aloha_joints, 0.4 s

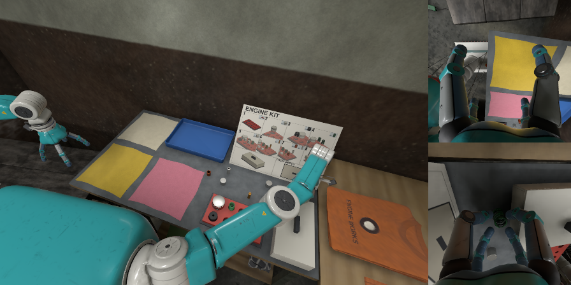R joints 64 66 -49 26 -102 99 25, 461 -668 43, -18 3 -98, -59 79 13, 34, tips 0 -24 123, 23 0 123, 0 23 123, -23 0 123. L joints 99 83 -72 129 -67 90 113, 343 268 203, 0 0 -100, 71 70 0, 126, tips 0 73 123, 73 0 123, 0 -73 123, -73 0 123. Torso joints 362. Base. Camera -24 -373 782, 68 12 -72, 20 -98 3
[1.728, 1.446, -1.252, 2.257, -1.161, 1.574, 1.975, 1.00, 0.000, 0.073, 0.123, 0.073, 0.000, 0.123, 0.000, -0.073, 0.123, -0.073, 0.000, 0.123, 1.114, 1.156, -0.855, 0.460, -1.778, 1.721, 0.431, 0.27, 0.000, -0.024, 0.123, 0.023, 0.000, 0.123, 0.000, 0.023, 0.123, -0.023, 0.000, 0.123, 0.362, 0.000, 0.000, 0.000]

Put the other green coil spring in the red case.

[1.728, 1.446, -1.252, 2.257, -1.161, 1.574, 1.975, 1.00, 0.000, 0.073, 0.123, 0.073, 0.000, 0.123, 0.000, -0.073, 0.123, -0.073, 0.000, 0.123, 1.104, 1.140, -0.857, 0.439, -1.778, 1.701, 0.423, 0.27, 0.000, -0.023, 0.123, 0.024, 0.000, 0.123, 0.000, 0.023, 0.123, -0.023, 0.000, 0.123, 0.362, 0.000, 0.000, 0.000]
